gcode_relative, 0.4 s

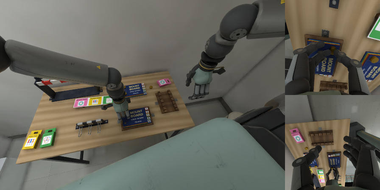R 332 -377 229, 0 0 -100, -98 18 0, 60, tips 0 -39 145, 23 38 146, 0 38 146, -23 38 146. L 428 -28 58, 0 0 -100, 100 -9 0, 6, tips 0 12 145, 23 -29 147, 0 -11 145, -23 -29 147. Base. Head -22 55. Camera 118 -29 655, 53 -21 -82, -37 -93 0

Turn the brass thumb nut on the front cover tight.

T1 G91 G1 X0.0 Y0.0 Z0.0 A0.0 B0.0 C0.0 S60.2
T2 G91 G1 X2.0 Y-0.2 Z-0.1 A-0.2 B0.5 C-49.5 S8.8
T2 M100 (thumb) 0.0 6.5 0.9
